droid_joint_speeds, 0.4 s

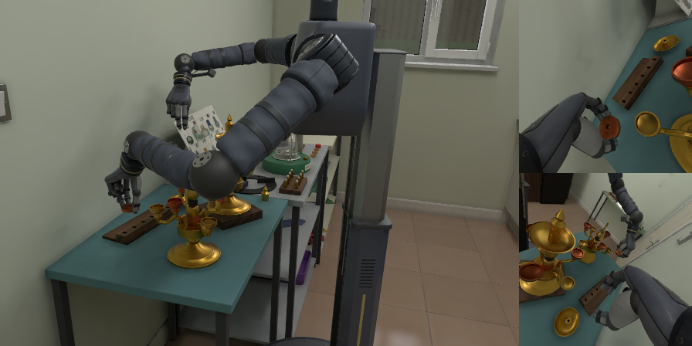R joints 80 74 -89 95 122 -68 -75, 461 -339 311, 0 0 -100, 5 100 0, 37, tips 15 21 124, 24 73 125, 6 73 125, -10 40 66, -21 39 60. L joints 48 30 -66 91 50 -53 7, 554 53 171, 0 1 -100, -68 73 0, 39, tips 15 -19 124, 24 -73 125, 6 -73 125, -10 -43 56, -22 -42 51. Torso joints 851. Base. Camera 223 1152 656, -2 -94 -33, -100 1 3

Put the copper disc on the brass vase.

[0.00, 0.00, 0.00, 0.00, 0.00, 0.00, 0.00, 0.61, 0.000, 0.000, 0.000, 0.000, 0.000, 0.000, 0.000, 0.000, 0.000, 0.000, 0.000, 0.000, 0.000, 0.000, 0.000, 0.07, 0.18, 0.08, 0.77, 0.03, -0.45, 0.31, 0.75, 0.000, 0.000, 0.000, 0.000, 0.000, 0.000, 0.000, 0.000, 0.000, 0.000, 0.000, 0.000, 0.000, 0.000, 0.000, 0.000, 0.000, 0.000, 0.000]
